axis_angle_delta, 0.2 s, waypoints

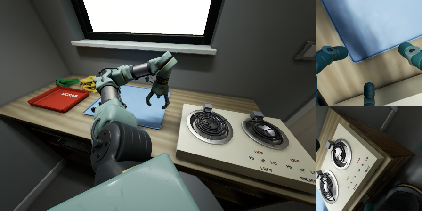R 642 -242 1309, 45 50 -74, -49 -55 -67, 142, tips 0 -82 146, 71 41 146, -71 41 146. L 265 508 1147, -9 18 -98, 56 82 10, 77, tips 0 54 147, 37 -21 147, -37 -22 147. Base. Head 64 40. Camera 62 78 1528, 33 69 -64, 90 -44 0

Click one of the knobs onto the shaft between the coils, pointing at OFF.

right position: 0.0 -0.1 0.0; rotation: 0.69 0.51 -0.52 0.1; thumb: 0.0 0.0 0.0; index: 0.0 0.0 0.0; middle: 0.0 0.0 0.0
left position: -9.6 8.4 -1.1; rotation: -0.21 -0.12 0.97 14.6; gripper: 4.4; thumb: 0.0 -1.8 0.0; index: -1.4 0.8 0.0; middle: 1.4 0.8 0.0
base: 0.0 0.0 0.0
head: -0.7 0.0
